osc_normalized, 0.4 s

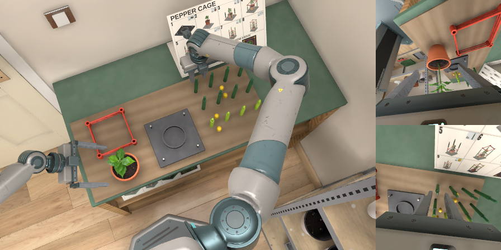R 605 -500 160, 0 0 -100, -18 -98 0, 40. L 489 -13 159, -30 -64 -71, 91 -43 0, 128. Base. Camera 114 -140 1428, 26 -16 -95, -54 -84 0

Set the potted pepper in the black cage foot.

[0.000, 0.000, 0.000, 0.000, 0.000, 0.000, 0.38, -0.070, -0.160, -0.181, 0.000, 0.000, 0.000, -1.00, 0.000, 0.000, 0.000]
